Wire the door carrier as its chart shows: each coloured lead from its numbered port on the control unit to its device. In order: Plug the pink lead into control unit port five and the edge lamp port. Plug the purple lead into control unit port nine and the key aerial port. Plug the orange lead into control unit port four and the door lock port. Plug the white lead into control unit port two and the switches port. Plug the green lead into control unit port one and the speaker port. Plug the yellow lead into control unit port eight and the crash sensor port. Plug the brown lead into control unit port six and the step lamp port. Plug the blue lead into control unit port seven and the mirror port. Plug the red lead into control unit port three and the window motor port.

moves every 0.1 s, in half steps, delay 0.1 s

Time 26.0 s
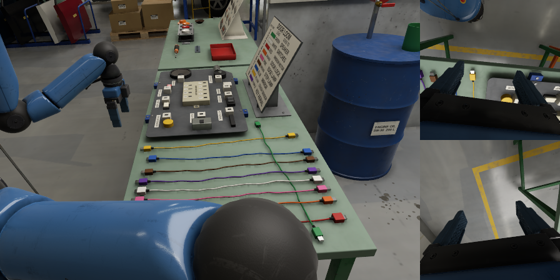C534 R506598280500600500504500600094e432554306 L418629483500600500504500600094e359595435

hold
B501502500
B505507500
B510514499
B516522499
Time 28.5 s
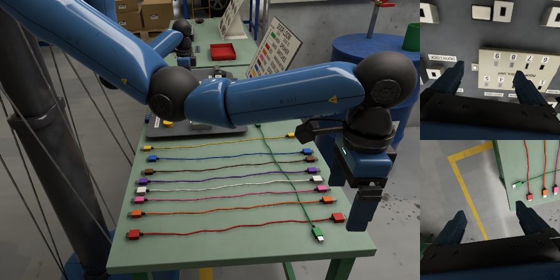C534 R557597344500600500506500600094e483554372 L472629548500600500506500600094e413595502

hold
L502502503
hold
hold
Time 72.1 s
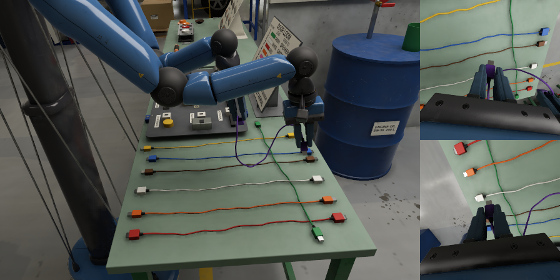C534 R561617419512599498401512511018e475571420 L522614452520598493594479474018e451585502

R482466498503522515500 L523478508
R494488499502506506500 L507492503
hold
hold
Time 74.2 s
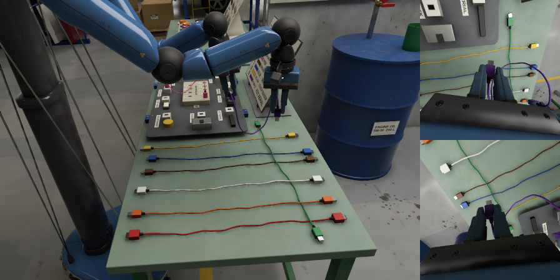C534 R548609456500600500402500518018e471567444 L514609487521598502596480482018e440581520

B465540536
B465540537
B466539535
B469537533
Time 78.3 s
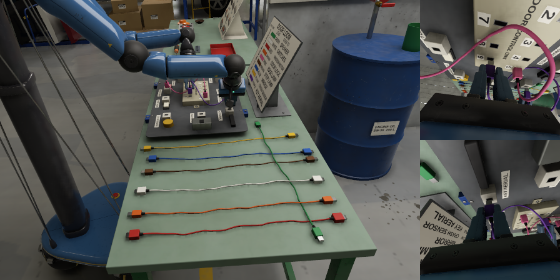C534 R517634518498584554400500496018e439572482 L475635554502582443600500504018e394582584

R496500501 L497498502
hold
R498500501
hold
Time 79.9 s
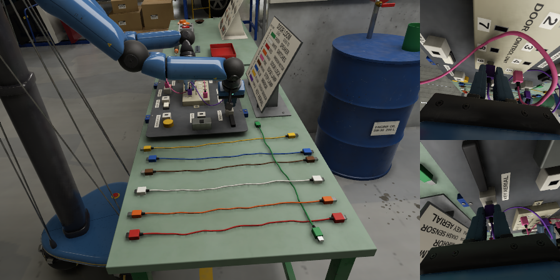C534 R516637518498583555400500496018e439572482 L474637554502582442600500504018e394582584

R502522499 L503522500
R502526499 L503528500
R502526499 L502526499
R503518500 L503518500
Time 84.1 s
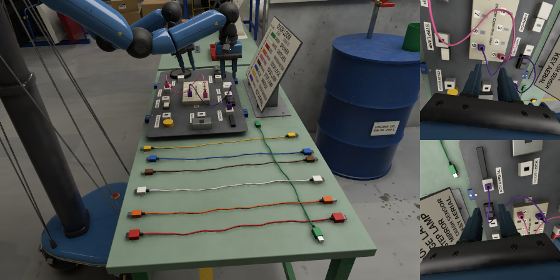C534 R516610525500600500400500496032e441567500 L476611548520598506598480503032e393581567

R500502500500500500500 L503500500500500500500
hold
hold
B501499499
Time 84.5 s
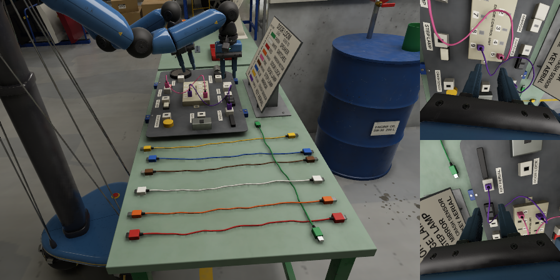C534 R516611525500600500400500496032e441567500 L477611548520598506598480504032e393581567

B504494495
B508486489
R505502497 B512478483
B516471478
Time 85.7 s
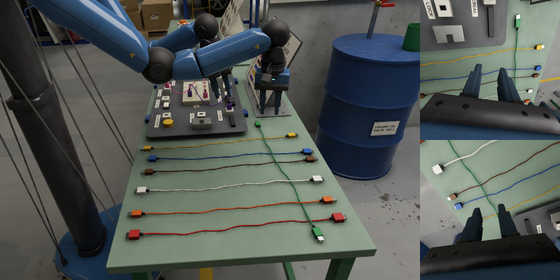C534 R544611447500600500402500520032e465567444 L511611479521598501596480480032e432581520

B528450461
B526453464
B524457467
B520463471
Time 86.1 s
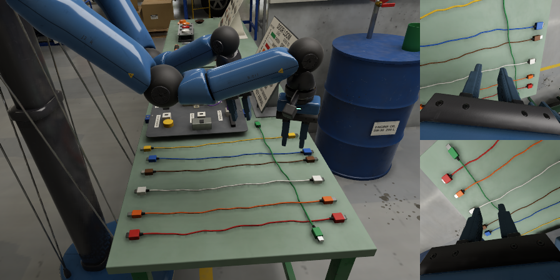C534 R552611406500600501405500531032e472567411 L523611441521598499593480469032e449581491

B517469475
B514476481
B510484487
B505491493
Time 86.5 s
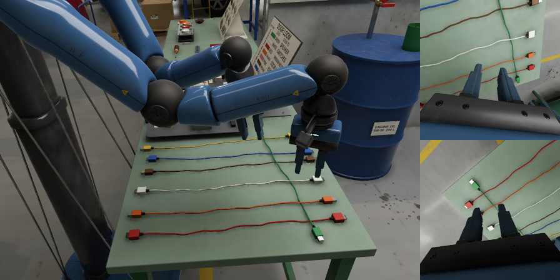C534 R553611381500600501407500538032e475567390 L527611418521598498591480463032e458581471

hold
hold
hold
hold
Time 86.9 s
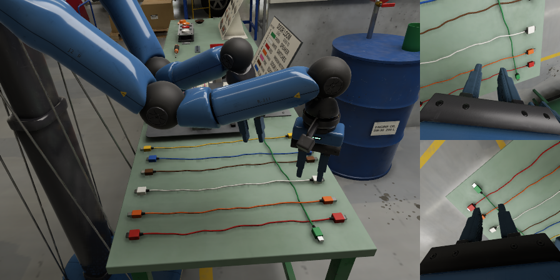C534 R553610380500600500408500538032e475567387 L527610417521598497590480462032e459581468

hold
hold
hold
hold
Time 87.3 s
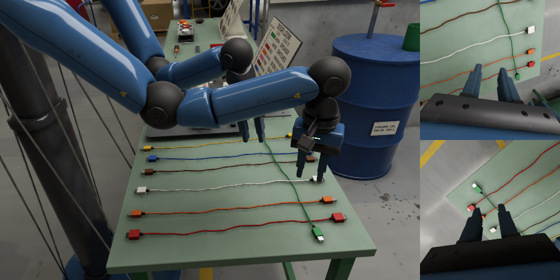C534 R553611379500600500408500538032e475567387 L527611416521598497590480462032e459581468

hold
hold
R503510490499496496500 L477518485495482511500
R509520479497490492500 L455538468489464520500
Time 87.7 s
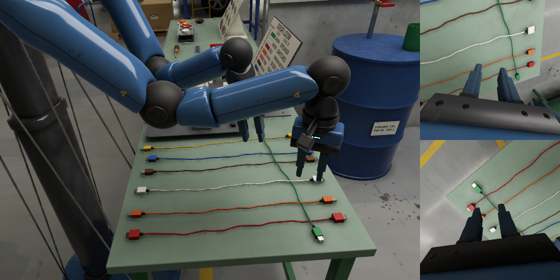C534 R553611379501600500407501538032e475567387 L526611416520598497591480464032e459581468

R510522476496488491500 L447544464490460524500
R508520477495490489500 L447540467493460525500
R508522477495490489500 L446538472495458523500
R507520478496488491500 L444536476496458525500
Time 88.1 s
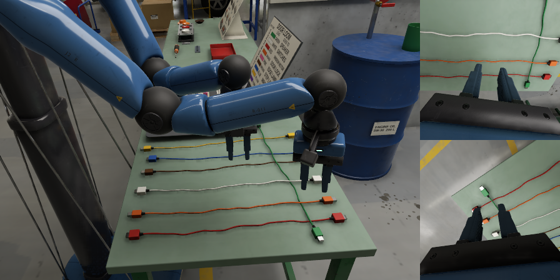C534 R555616374508600497405509530032e472569386 L515621408503600494600496495032e458581467

R508518480494488492500 L442534477499458526500
R508518480493490490500 L444532476501458526500
R507518478494490492500 L443530479503458525500
R505516477494488492500 L442528480506458525500
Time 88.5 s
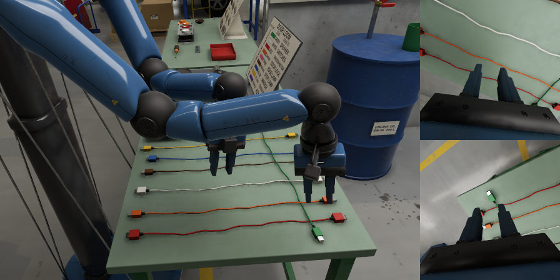C534 R557620369515599494404516521032e470571385 L502628403486599493595515528032e456581465

R505516479493490490500 L441526483509460526500
R503516480494490492500 L444524486510460525500
R505516479493490493500 L445522488512460524500
R505514479493490493500 L445520488515460524500
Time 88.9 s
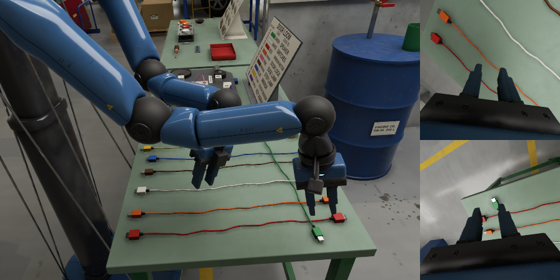C534 R558624364522597491403523512032e467573384 L489634400470595493577529557032e455582464

R503514480493490493500 L444518491517460524500
R503514480493490493500 L444518491517462524500
R503514480493490493500 L444516491519462523500
R503512480491490491500 L447514494521464522500
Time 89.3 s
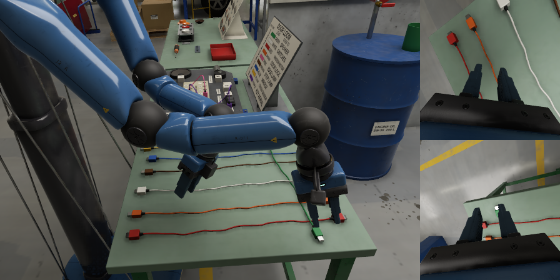C534 R559628360528595488404528503032e465575383 L477639397455589493550531581032e453582463

R502512482493490493500 L446512497523464523500
R500512483493490493500 L446512497526464523500
R502510482491490494500 L446510497526466523500
R501510480491490494500 L449506497527466520500
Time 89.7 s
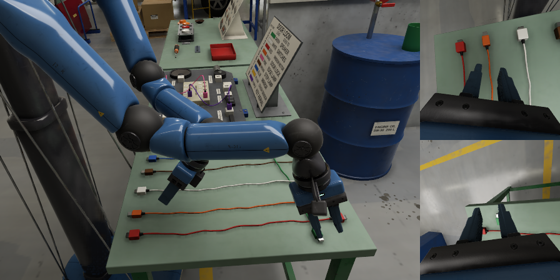C534 R560631356534593484406533494032e462577382 L465642396442581495520520596032e452582462

R501510480491490494500 L450506499529468521500
R500510483491490494500 L454508501528470519500
L473504500516482513500
hold
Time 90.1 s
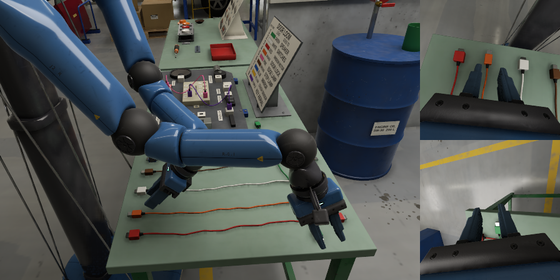C534 R560633351539590481408536484032e460579382 L454643396431573496496501600032e450582462

R500500500 L500498500500500500500
hold
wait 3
R500498500
hold
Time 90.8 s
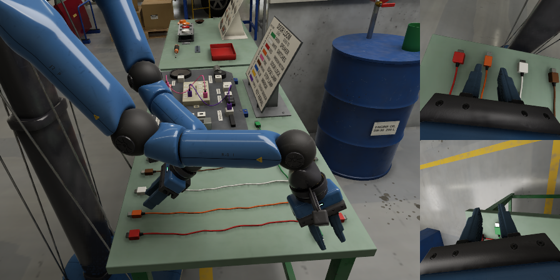C534 R560633351539590481408536484032e460579381 L454643396431572496495500600032e450582461

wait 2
L475518496501500512500
L454536491499498523500
L461534493498498521500
L478528496499500516500
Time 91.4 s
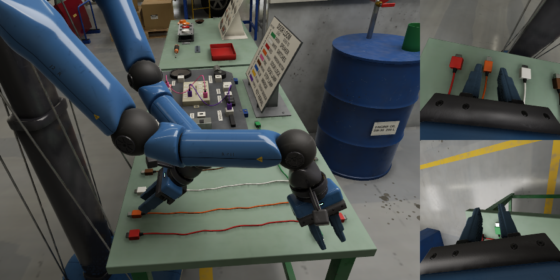C534 R560633351539590481408536484032e460579381 L449647395425566496495500600032e451580459

L490522497501500512500
R500500500 L496514498499500508500
L498508501
hold
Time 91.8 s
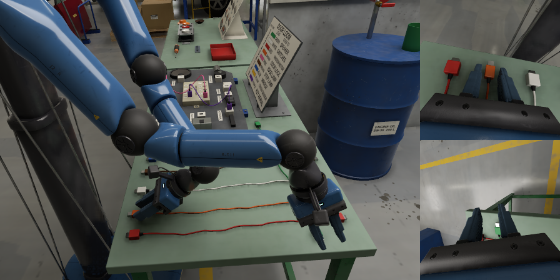C534 R560633351539590481408536484032e460579381 L446652394418558496495500600032e456573451

L500500500500500500500
L500498500500500500468
hold
hold
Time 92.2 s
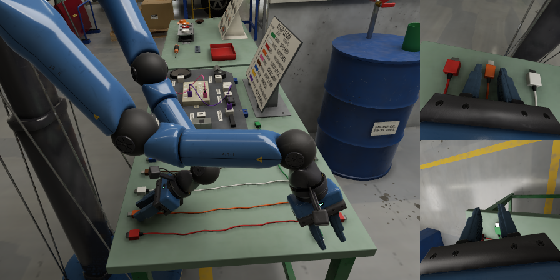C534 R560633351539590481408536484032e460579381 L445652394418557495495500600032e457573451

L500500500
hold
hold
hold
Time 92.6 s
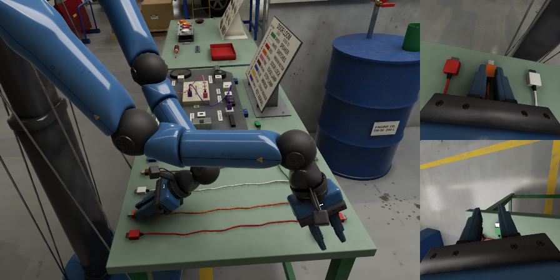C534 R560633351539590481408536484032e460579381 L446653394418557495495500600018e457573451

hold
hold
hold
L499500498
hold
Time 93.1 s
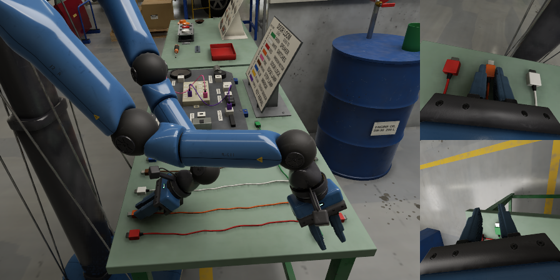C534 R560633351539590481408536484032e460579381 L446653394418557495495500600018e457573451

hold
L500500500
hold
L502500499502500499500
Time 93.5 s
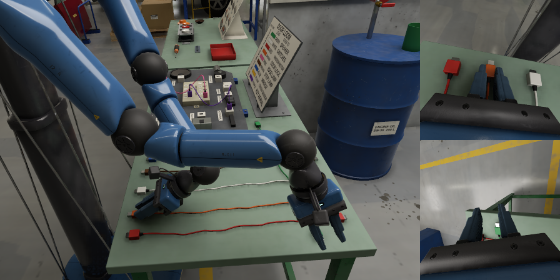C534 R560633351539590481408536484032e460579381 L446653394418557495495500600018e457572450

L504492495501500492500
L504484492501502484500
L500478497499502481500
R500500503499498498500 L501472502496502481500
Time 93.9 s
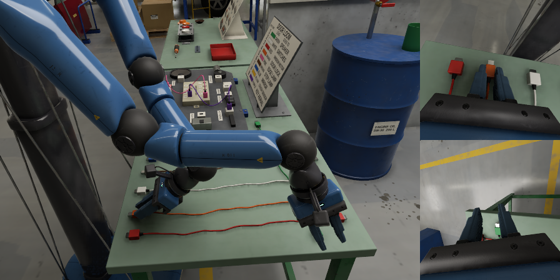C534 R560633351539590481408536484032e460579381 L446650393423564497496500600018e454576454

R503502508496494498500 L502470506492502481500
R508506514495488496500 L504468509486506480500
R511510522491482494500 L508472511476512480500
R512514528487476492500 L514478512469518480500
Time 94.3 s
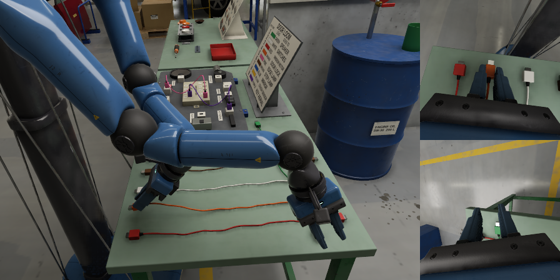C534 R561634353542589481410538477032e459579382 L447643394434575493500510600018e446585464

R516516533483472490500 L518480514466522480500
R517514537480470489500 L520482515465524478500
R515514541480468489500 L520486515464526477500
R512512541482468488500 L520492515464526474500
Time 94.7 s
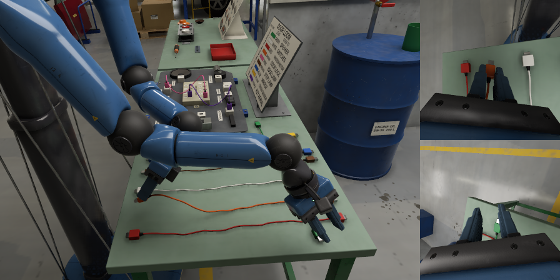C534 R565637361552583480421539453032e456582386 L452639397445582482520534592018e441590474

R510512542482470488500 L520496515466526473500
R510510542479470488500 L519496516468528472500
R508508543479470488500 L518494519469528470500
R506506543479472488500 L518496519472526468500
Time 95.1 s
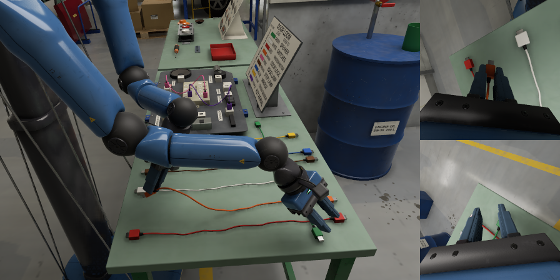C534 R568640372565574482440535428032e450585390 L457638401460586469550549571018e434593485

R504504547479470488500 L518496519474528467500
R502504545479470488500 L519498521474528467500
R501502546479472488500 L518498522476528466500
R499500547479472488500 L516498523477528465500
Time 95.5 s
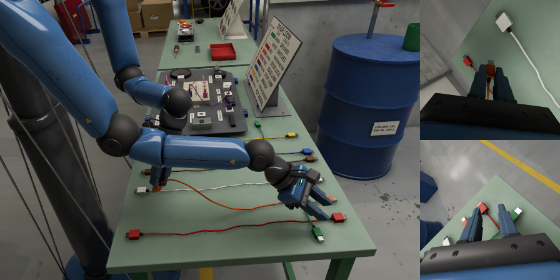C534 R568641380574566486459528413032e447587392 L460637405473587460573546551018e430595491

R496500550478472486500 L516494523479528463500
R493502549478474486500 L517488524481528462500
R493502549478474486500 L516480526482528461500
R490502549480474485500 L514474527484526460500
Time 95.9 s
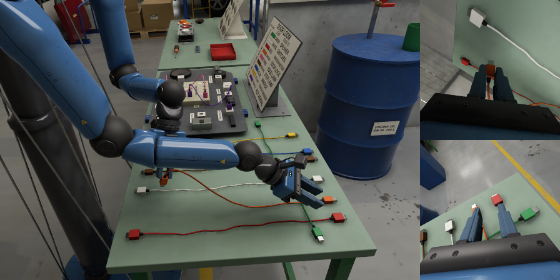C534 R567641391583556492480515403032e442589394 L464635411488586450592528526018e423596501

R487504551480474485500 L514466527485526459500
R486506546480476485500 L513462525489524461500
R491504529486484490500 L506476515495514476500
L502492506
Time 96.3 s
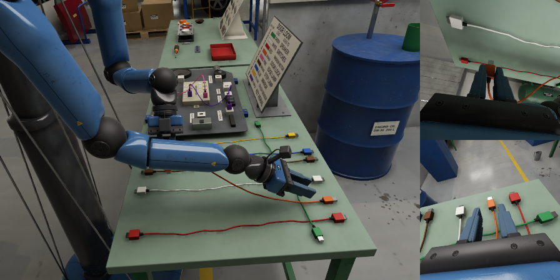C534 R565642402589546500500500400032e437591396 L467628416503582443600501507018e416595509

L502498499499502498500
hold
hold
R533514498503504510500
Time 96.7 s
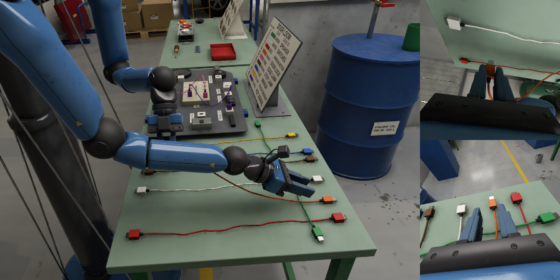C534 R565643402589545500501500400032e436591396 L467628416503582443600500505018e415595510

R561530496501506519500
R561532496501504519500
R544532496502504516500
R524526495
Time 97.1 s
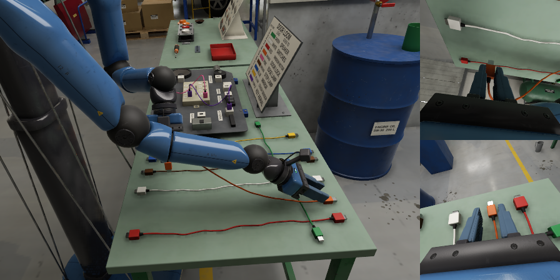C534 R577649401583556498497501400032e456582397 L467628417503582443600500505018e415595510

R506522498500500503500
R497512500
hold
R498500501
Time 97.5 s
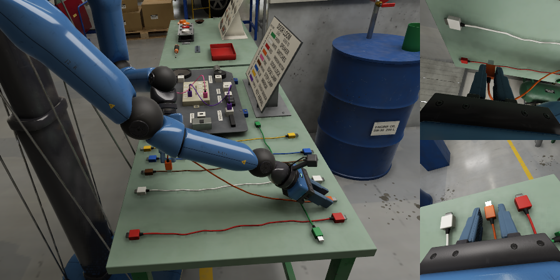C534 R578652401582557498497500400032e460580397 L467628417503582443600500505018e415595510

R500502500500500500468
hold
hold
hold
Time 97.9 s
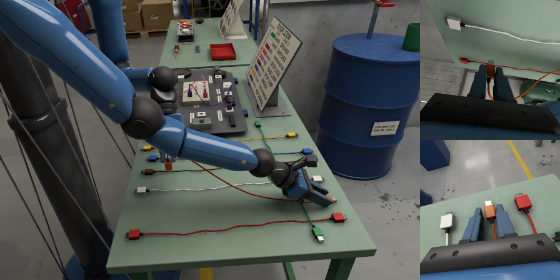C534 R578653401582557498497500400020e460580397 L467628417503582443600500505018e415595510

hold
hold
hold
hold
R483486500499502498500
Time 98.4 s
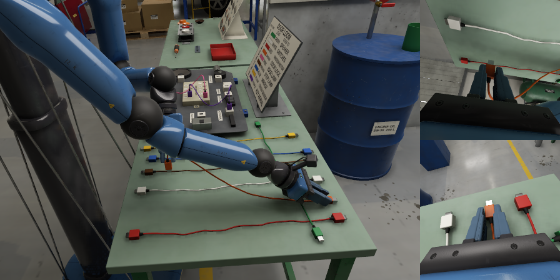C534 R578652401582557498497500400018e460580397 L467628417503582443600500505018e415595510

R467470502500502497500 L500500500
R461464503503504498500 L507502500502500499500
R465462505508508501500 L520502501503500498500
R474468511517512507500 L538504502505500494500
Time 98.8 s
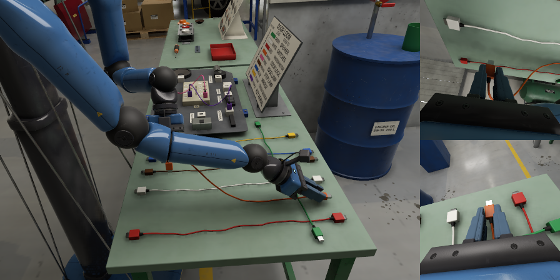C534 R572647401583556497495501400018e449586397 L468628417503582443600499505018e415595510

R486476515524516510500 L555506505510502490500
R494482516528524515500 L571506506513502491500
R501484519531528520500 L581506511516502491500
R501482522531530520500 L582504515516504491500
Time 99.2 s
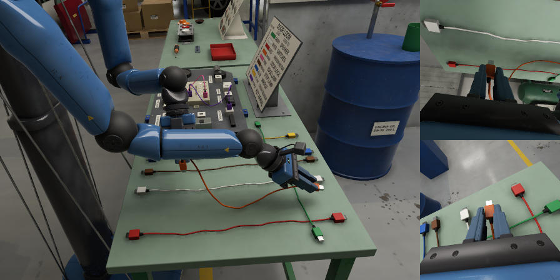C534 R568642404577563496481517403018e444588398 L480629417507586449600494504018e421595503

R495482523531530520500 L583500520515504490500
R490478524531532520500 L583494524517502490500
R487476524529534521500 L583492527519502492500
R487474526528534522500 L581490531517502493500
